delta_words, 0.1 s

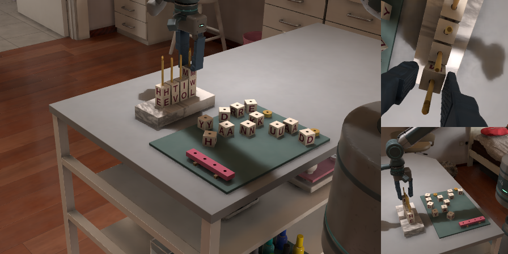R -3 551 1411, 0 100 0, -70 -1 71, 36. Base. Camera 679, 1 47 88, 100 -2 0

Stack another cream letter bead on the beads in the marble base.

R left 1 up 41 tipaway 0 B500500500
